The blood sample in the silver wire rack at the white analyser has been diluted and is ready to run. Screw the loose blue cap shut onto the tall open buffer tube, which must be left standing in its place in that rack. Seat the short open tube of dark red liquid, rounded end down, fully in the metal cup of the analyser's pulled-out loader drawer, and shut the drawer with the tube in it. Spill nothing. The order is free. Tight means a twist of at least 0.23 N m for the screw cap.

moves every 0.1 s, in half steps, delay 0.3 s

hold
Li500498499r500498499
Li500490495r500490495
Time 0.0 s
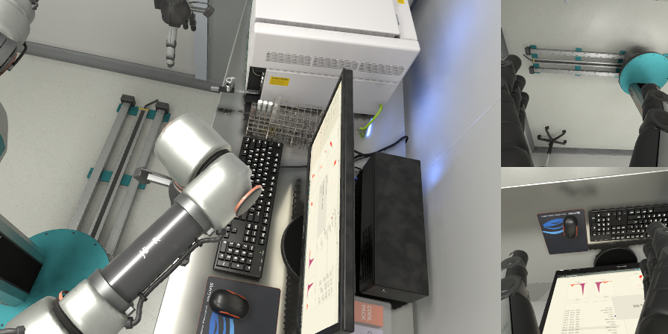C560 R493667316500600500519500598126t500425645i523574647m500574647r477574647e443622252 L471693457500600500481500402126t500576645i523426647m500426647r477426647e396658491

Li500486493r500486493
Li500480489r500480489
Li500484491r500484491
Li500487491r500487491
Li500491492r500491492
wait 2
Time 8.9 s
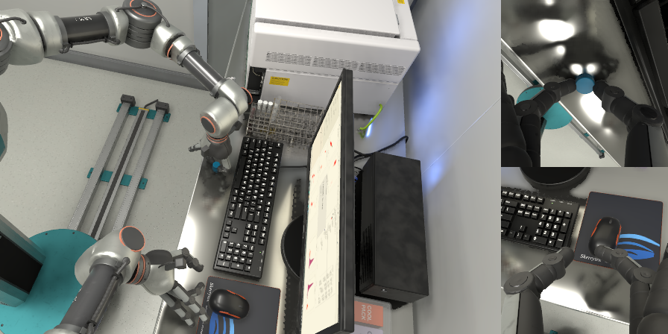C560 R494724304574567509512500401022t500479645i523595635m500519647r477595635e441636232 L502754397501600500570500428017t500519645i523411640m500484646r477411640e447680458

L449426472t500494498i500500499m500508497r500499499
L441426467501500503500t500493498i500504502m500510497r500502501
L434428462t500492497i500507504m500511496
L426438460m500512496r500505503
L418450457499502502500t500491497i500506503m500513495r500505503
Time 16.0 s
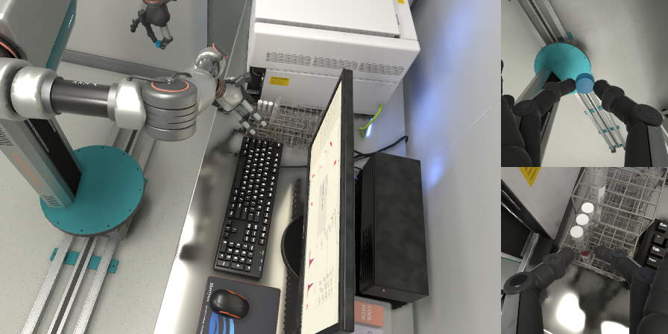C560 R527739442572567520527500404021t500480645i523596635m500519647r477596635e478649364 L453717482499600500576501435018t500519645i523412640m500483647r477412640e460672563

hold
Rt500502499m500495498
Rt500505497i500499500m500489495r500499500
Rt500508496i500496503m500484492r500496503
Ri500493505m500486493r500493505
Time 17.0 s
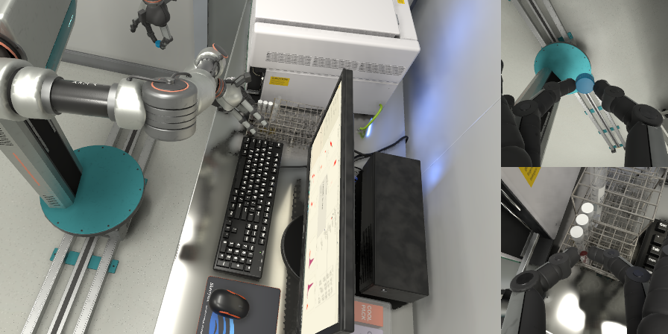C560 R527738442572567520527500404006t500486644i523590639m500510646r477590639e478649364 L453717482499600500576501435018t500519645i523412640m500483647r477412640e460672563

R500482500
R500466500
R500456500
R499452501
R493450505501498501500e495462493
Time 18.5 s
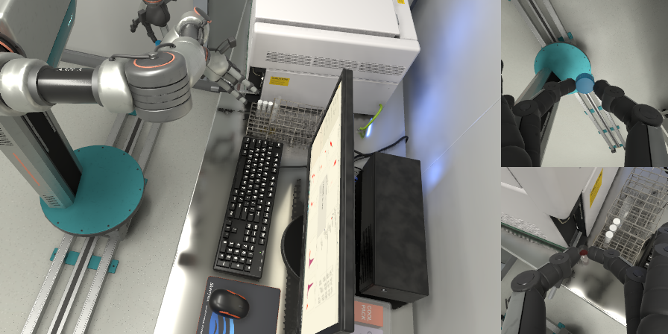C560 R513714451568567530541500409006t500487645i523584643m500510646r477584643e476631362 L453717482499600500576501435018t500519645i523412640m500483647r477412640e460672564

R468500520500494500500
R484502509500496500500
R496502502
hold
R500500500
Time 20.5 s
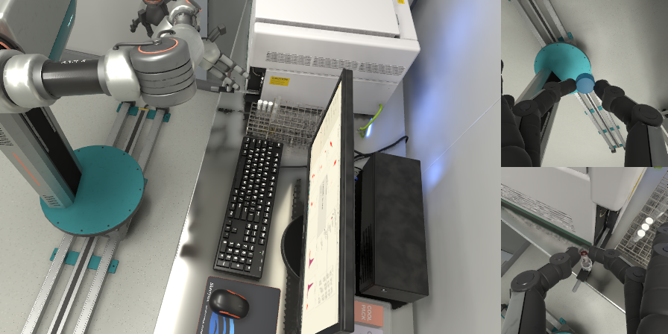C560 R507714462565567536549499413006t500487644i523583643m500510646r477583643e477632371 L453717482499600500576501435018t500519645i523412640m500484646r477412640e460672563

R500516500
R500516500
R500516500
R500516500e501504511
R500516500e501504511
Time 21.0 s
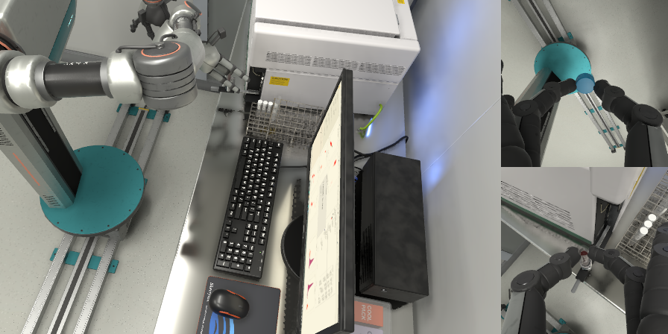C560 R507718462565567536549499413006t500487644i523583643m500510646r477583643e477634371 L453717482499600500576501435018t500519645i523412640m500484646r477412640e460672563

R500518500e503514503
R500518500
R501518499
R500516500
R500508500
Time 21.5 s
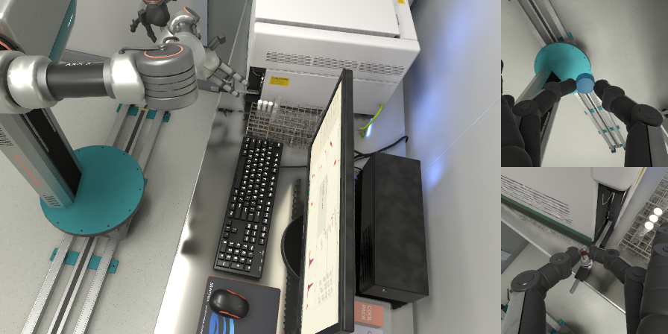C560 R507723462565567536549499413006t500487644i523583643m500510646r477583643e478637373 L453717482499600500576501435018t500519645i523412640m500484646r477412640e460672563

hold
hold
Rt500507497i500504497m500491496r500504497
Rt500502499i500502499m500497499r500502499
Rt500499500i500501500m500501500r500501500
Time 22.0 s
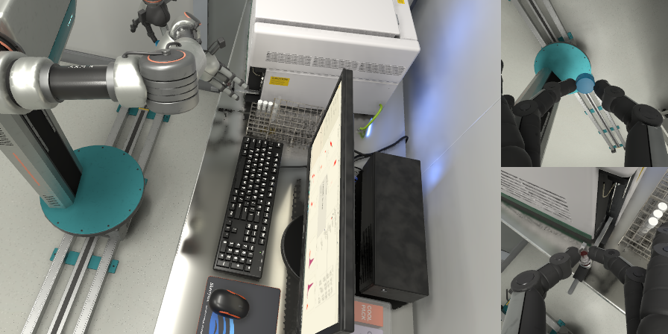C560 R507726462565567536549499413006t500487644i523583643m500510646r477583643e478640373 L453717482499600500576501435018t500519645i523412640m500484646r477412640e459672564

Rt500498500m500501500
Rt500498500m500501500
Rt500497500m500502500
Rt500494500i500506496m500506500r500506496
Ri500510493r500510493
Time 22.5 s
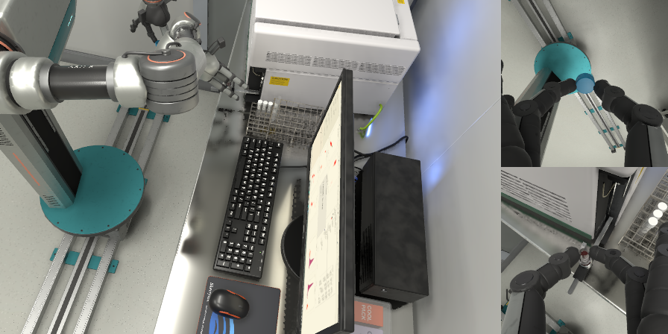C560 R507726462565567536549499413009t500486644i523584643m500513647r477584643e478640373 L453717482499600500576501435018t500519645i523412640m500484646r477412640e459672564

Ri500513491r500513491
Ri500513490r500513490
Ri500510492r500510492 Lm500506498
hold
R499498499
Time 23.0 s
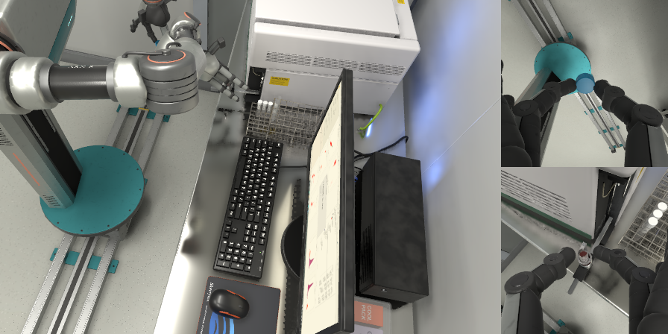C560 R507726462565567536549499413020t500480644i523592638m500518647r477592638e478640373 L453717482499600500576501435018t500519645i523412640m500484646r477412640e459672564

R493486496i500504496r500504496
R487472491
R487468478504504504500
R492468464509508511500i500503498r500503498
R501466445517514518500e487480421
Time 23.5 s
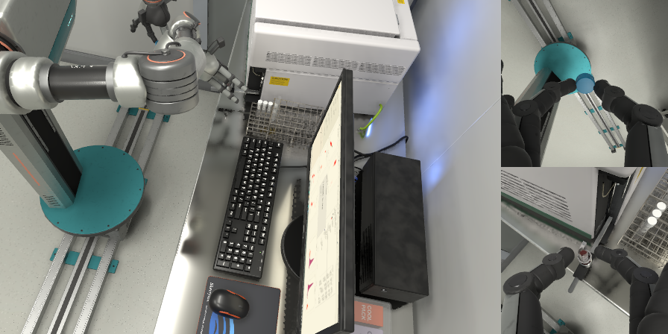C560 R506725462565567536549499413022t500479644i523600632m500519647r477600632e478639372 L453717482499600500576501435018t500519645i523412640m500484646r477412640e459672564

R510464426525520523500t500497501i500504497m500503500r500503497e477480396
R516462410534526531500t500495501i500502498m500505500
R523460402540530536500m500505500
R532470410545534540500t500497500
R540484426548538543500i500502498e454530399
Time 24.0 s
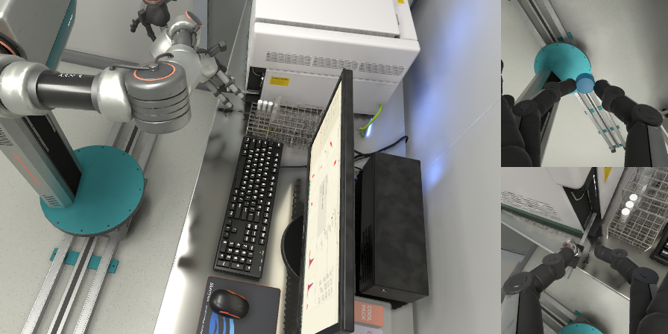C560 R505715449561570538538516409022t500479644i523602630m500519647r477602630e475633355 L453717482499600500576501435018t500519645i523412640m500484646r477412640e459672564

R548496438548540543500e461534424
R549500445546540541500
R550502448547540540500
R548504452547540540500
R545510465546538544500
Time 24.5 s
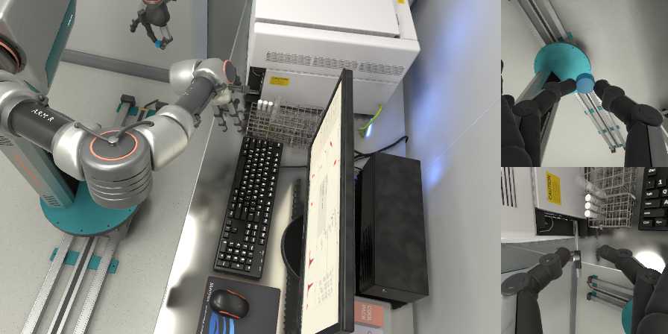C560 R514708427548572550492560421031t500475645i523601631m500524647r477603629e462639323 L453717482499600500576501435018t500519645i523412640m500484646r477412640e459672564

R541518481546536547500
R538524499545532549500
R536530514544530550500
R534532519544530553500
R531532520544528553500
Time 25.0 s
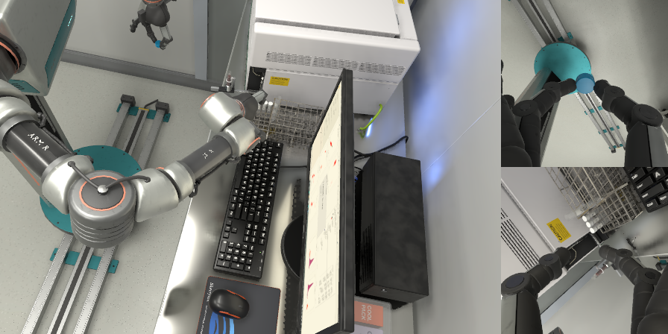C560 R527710416540566564439571465031t500475645i523601631m500524647r477603629e456655314 L453717482499600500576501435018t500519645i523412640m500484646r477412640e460672564

R528530520541526547500
R525530520538524542500
R524530521532520534500
R521534524526514528500
R519536530521506522500
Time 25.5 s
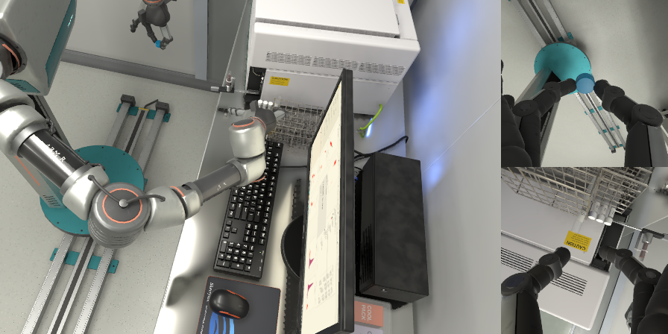C560 R536719421529554579407536510031t500475645i523601631m500524647r477603629e457676320 L453717482499600500576501435018t500519645i523412640m500484646r477412640e460672563

R517538534516502515500
R516536533513500512500
R513530528510500509500
R508518515506500505500
hold
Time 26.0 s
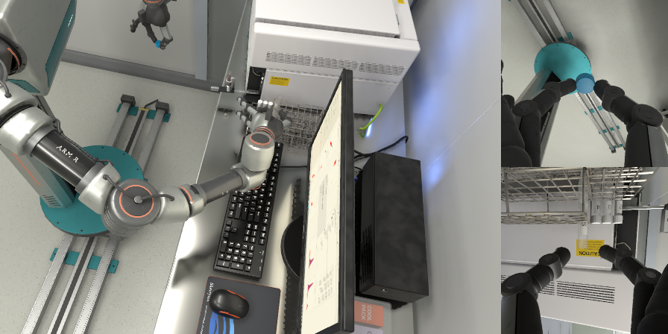C560 R542728429525541588403506525031t500475645i523601631m500524647r477603629e459690332 L453717482499600500576501435018t500519645i523412640m500484646r477412640e460672563

R500500500
hold
R500500503
R504504514500502500500
R506506527
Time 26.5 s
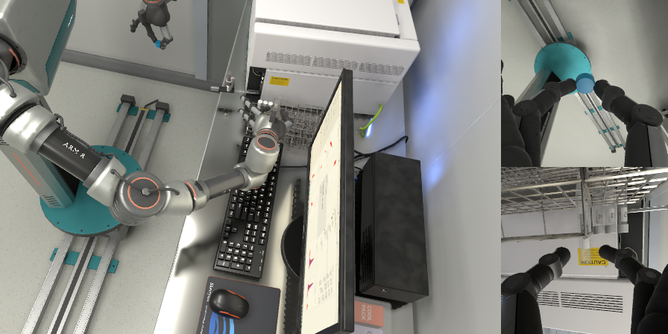C560 R544732432523538590403500525031t500475645i523601631m500524647r477603629e460695338 L453717482499600500576501435018t500519645i523412640m500484646r477412640e460672563

R504504528
R504502522
R505502521
R507502517
R502500510
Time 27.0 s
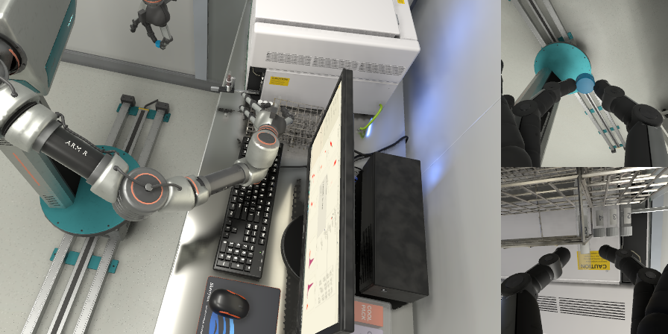C560 R545733437524538590403500525031t500475645i523601631m500524647r477603629e461695341 L453717482499600500576501435018t500519645i523412640m500484646r477412640e460672563

R500500503
hold
Rt500503500i500501499m500497500
Rt500505500m500495500
Rt500505500m500495500
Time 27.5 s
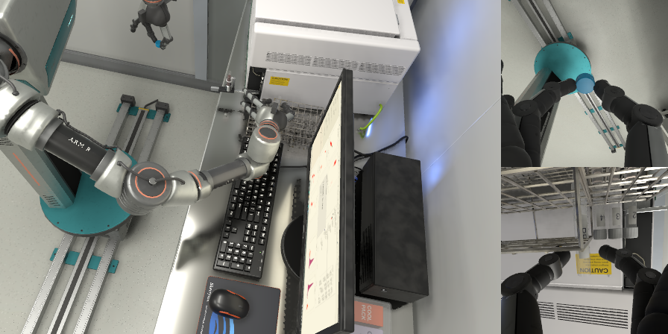C560 R546733441524538590403500526031t500475645i523601631m500524647r477603629e462696344 L453717482499600500576501435018t500519645i523412640m500484646r477412640e460672563

Rt500505500i500502498m500495500
Rt500505500m500495500
Rt500505500m500495500
Rt500505500m500495500
Rt500505500m500495500
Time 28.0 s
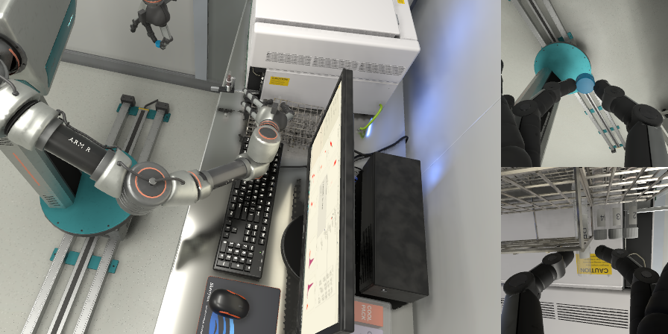C560 R546733441524538590403500526022t500479645i523600631m500519647r477603629e462696344 L453717482499600500576501435018t500519645i523412640m500484646r477412640e460672564

Rt500505500m500495500
Rt500506498i500502498m500490496r500499501
Rt500518491i500499500m500472484r500495504
Rt500529483i500497503m500458470r500494505
Rt500531480i500494504m500456467r500494505
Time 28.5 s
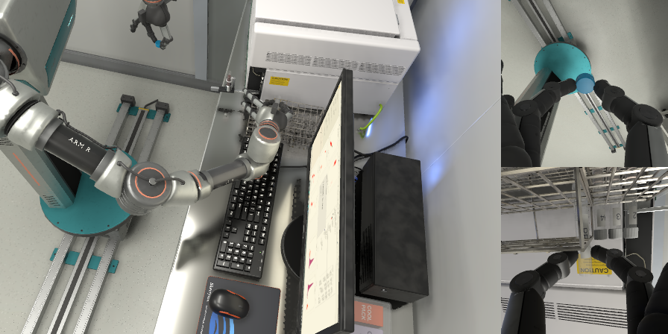C560 R546733441524538590403500526012t500484645i523600631m500514647r477603629e462696344 L453717482499600500576501435018t500519645i523412640m500484646r477412640e460672564

Rt500531481i500495504m500458469r500494505
Rt500527483i500494504m500464472r500494505
Ri500493504m500466474r500493505
Rt500495503i500510492m500506505r500508493
Rt500498503m500504505r500510492
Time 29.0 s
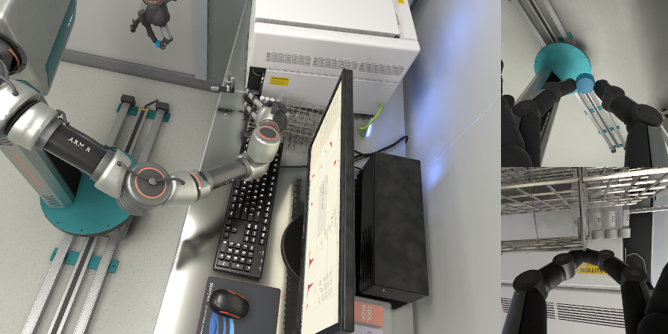C560 R546733441524538590403500526000t500492642i523594636m500503642r477596634e462696344 L453717482499600500576501435018t500519645i523412640m500484646r477412640e460672564

Rt500499503m500502504
Rt500502501m500498501
Rt500504500m500497500
Rt500504498m500494497
Rt500516492i500498502m500475486r500497502
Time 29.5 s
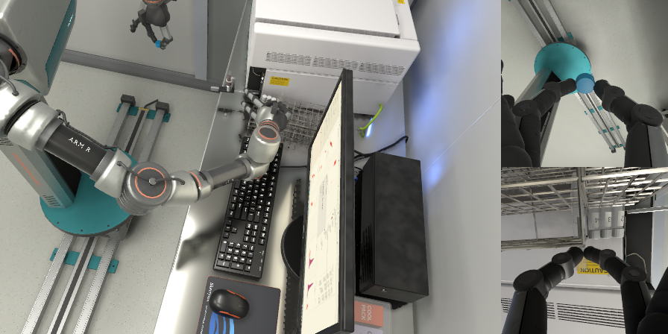C560 R546733441524538590403500526000t500489644i523601631m500507646r477602630e462696344 L453717482499600500576501435018t500519645i523412640m500484646r477412640e460672564

Rt500514493i500493506m500479488r500492506
Rt500507497m500489495r500494505
Rt500501499i500492506m500497499r500494505
Ri500494504r500493505
Rt500501499i500497502m500497498
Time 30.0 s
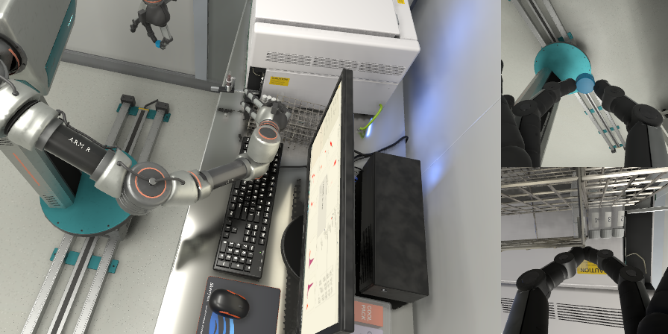C560 R546733441524538590403500526000t500492644i523601631m500504646r477599632e462696344 L453717482499600500576501435018t500519645i523412640m500484646r477412640e460672564

Rt500498499i500502499m500501499r500498501
Rt500491500i500507495m500510500r500506496
Rt500485501i500509493m500518501r500511492
Rt500485501m500518501r500510492
Ri500505496
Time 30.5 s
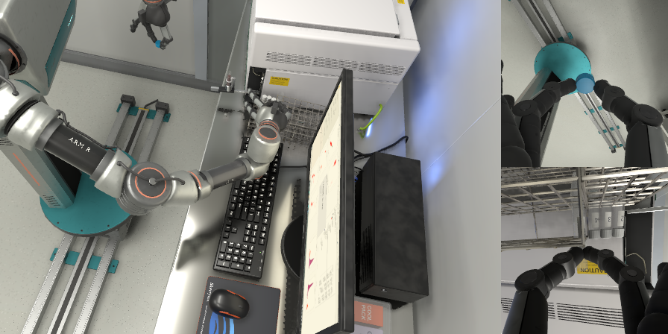C560 R546733441524538590403500526000t500490644i523593637m500505646r477591638e462696344 L453717482499600500576501435018t500519645i523412640m500484646r477412640e460672564

Rt500495500m500505500
Rr500503497
hold
R502500504m500499500
R505500510
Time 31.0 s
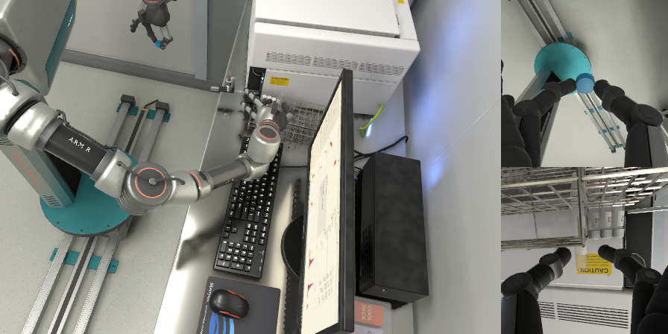C560 R546733441524538590403500526031t500475645i523602630m500524647r477600632e462696344 L453717482499600500576501435018t500519645i523412640m500484646r477412640e460672564

R506500514
R507500517
R507500517
R505500512
R503498508
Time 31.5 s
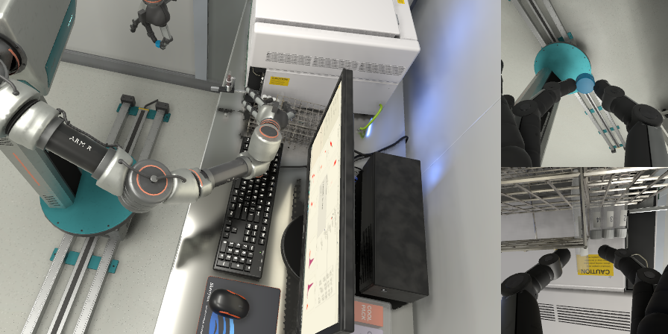C560 R547733442524538590403500526030t500475645i523601630m500523647r477600632e463696346 L453717482499600500576501435018t500519645i523412640m500484646r477412640e460672563

hold
R500500500
hold
hold
hold
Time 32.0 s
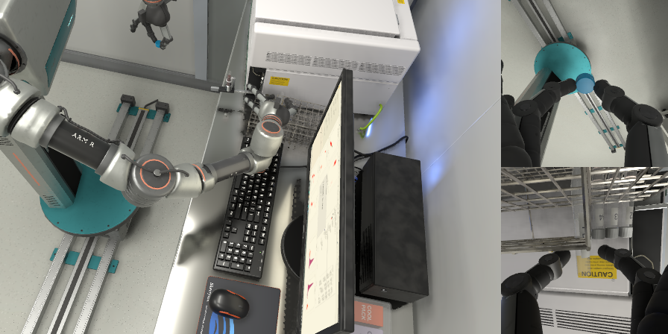C560 R548733445524538590403500525030t500475645i523601630m500523647r477600632e464696350 L453717482499600500576501435018t500519645i523412640m500484646r477412640e460672563

R503500500t500502500m500498500r500503497
Rt500505500m500495500
Rm500495500
Rt500505500m500494500
Rt500505500m500494500r500503497
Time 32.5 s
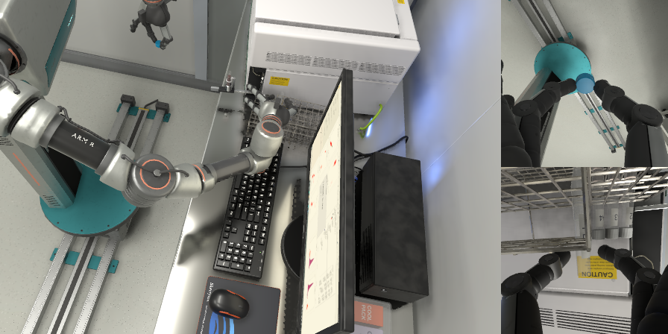C560 R548733445524538590403500526030t500475645i523601630m500523647r477600632e464696350 L453717482499600500576501435018t500519645i523412640m500484646r477412640e460672564

Rt500505500m500494500
Rt500505500m500494500
Rt500505500m500494500
Rt500501500m500497499
Rt500505498i500500499m500491496r500502498
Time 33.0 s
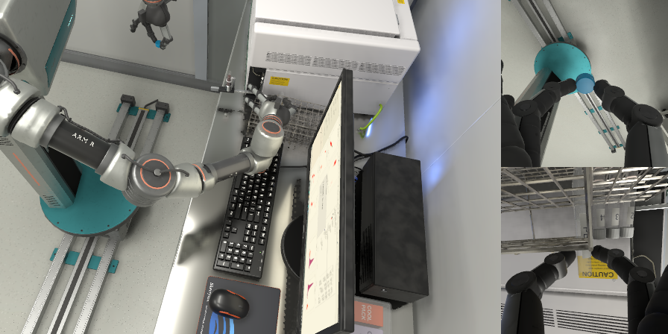C560 R548733445524538590403500526015t500482645i523601630m500515647r477599632e464696350 L453717482499600500576501435018t500519645i523412640m500484646r477412640e460672564

Rt500509496i500497503m500484492r500499501
Rt500512495i500494505m500482491r500496503
Ri500493505m500483492r500494504
Rt500512495i500493505m500482492r500494505
Ri500493505r500493504
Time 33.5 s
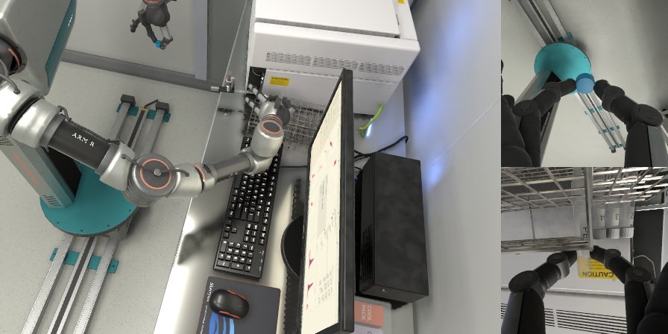C560 R548733445524538590403500526010t500484645i523599632m500512647r477598633e464696350 L453717482499600500576501435018t500519645i523412640m500484646r477412640e460672564

Ri500493504r500493504
Ri500493504r500493504
Rt500513495m500480491r500493504
Rt500521490i500496502m500470483r500494503
Rt500526487i500495502m500463476
